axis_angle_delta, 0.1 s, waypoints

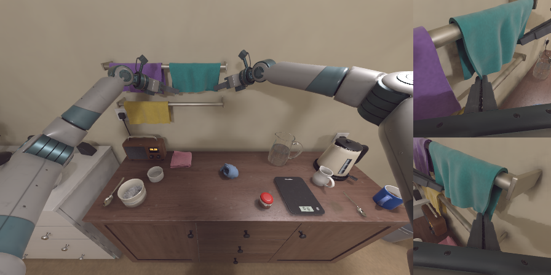R 878 -53 601, 66 62 -42, 68 -73 0, 3. L 873 161 585, 66 -62 -42, -68 -73 0, 3. Base. Head 0 35. Camera 146 0 802, 82 0 -58, 0 -100 0

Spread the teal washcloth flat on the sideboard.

right position: 0.0 0.0 0.0; rotation: -0.77 0.18 0.61 0.7; gripper: 0.4
left position: -0.1 0.1 0.0; gripper: 0.4
base: 0.0 0.0 0.0
head: -0.1 0.0
